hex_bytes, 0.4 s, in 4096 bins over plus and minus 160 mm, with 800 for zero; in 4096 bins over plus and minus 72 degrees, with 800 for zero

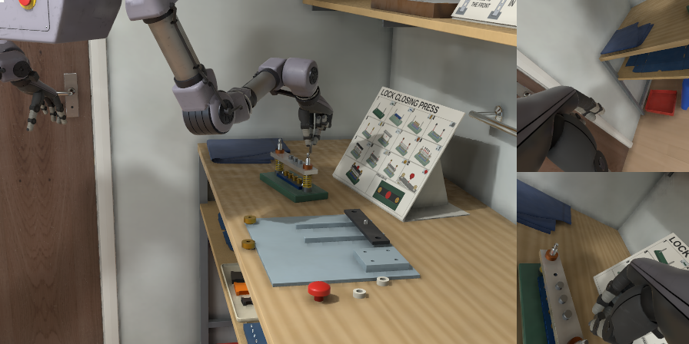R 143 435 1877, 2 100 3, 43 -3 90, 6, tips 15 35 124, 21 55 126, 5 56 125, -12 43 56, -28 40 51. L -582 415 1959, 0 100 0, -49 0 -87, 96, tips 15 12 123, 26 -105 124, 5 -106 125, -16 -106 122, -40 -102 103. Base. Camera 589, 0 27 96, 100 -1 0

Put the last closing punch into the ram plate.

B91A628838007FE825FFF800800800800800800800800800800800800800800800800800800800800800000800800800800800800800800800800800800800800800800800800
